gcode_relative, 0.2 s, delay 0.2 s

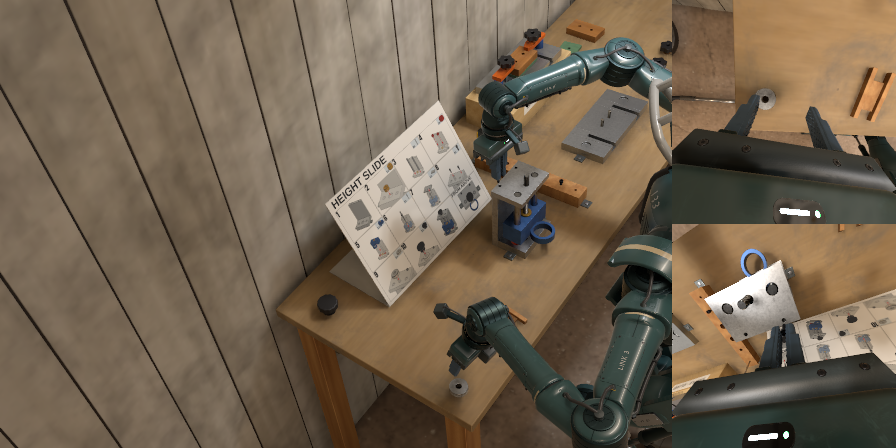R 485 31 226, -1 -1 -100, 16 99 -1, 8. L 329 413 82, 29 -5 -96, -13 -99 1, 66. Base. Camera -235 1193 1531, 52 -46 -72, -77 -62 -15

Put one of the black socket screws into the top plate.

T1 G91 G1 X0.0 Y0.0 Z0.0 A0.0 B0.0 C0.0 S0.2
T2 G91 G1 X-0.8 Y4.6 Z-3.1 A-0.2 B0.0 C0.8 S65.8
